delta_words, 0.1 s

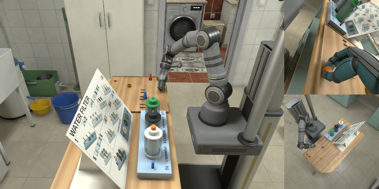R 119 662 1083, 0 100 0, -50 0 -87, 14, tips 13 26 105, 20 52 105, 6 52 106. Base. Camera 684, 0 55 84, 100 0 0

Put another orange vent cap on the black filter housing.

R up 3 tipaway 0 close 14i500498500m499498500 B500500500
